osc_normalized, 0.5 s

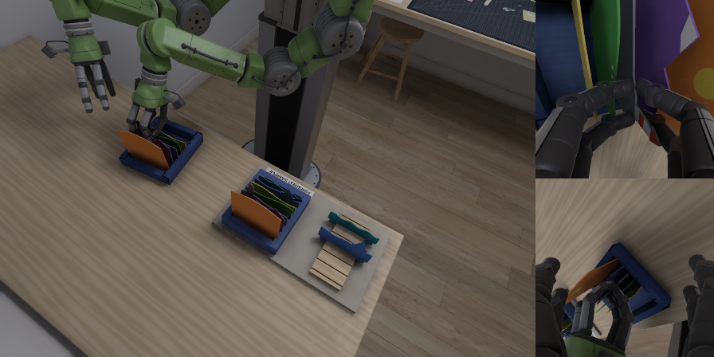R 487 -258 979, 31 35 -88, -56 -68 -47, 126, tips 19 -74 147, 18 74 147, -18 74 147, -18 -74 147. L 462 -147 902, 41 -4 -91, 91 12 40, 0, tips 18 15 147, 18 1 141, -18 4 139, -18 18 147. Base. Camera 811 417 1574, -50 -26 -82, -54 84 6

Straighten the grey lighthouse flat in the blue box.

[0.000, 0.000, 0.000, 0.000, 0.000, 0.000, -1.00, 0.000, 0.000, 0.000, 0.000, 0.000, 0.000, 0.000, 0.000, 0.000, 0.000, 0.000, 0.000, 0.000, 0.000, 0.000, 0.000, 0.000, 0.000, 0.90, 0.000, 0.044, 0.007, 0.000, -0.033, 0.017, 0.000, -0.059, 0.040, 0.000, 0.037, 0.008, 0.000, 0.000, 0.000]
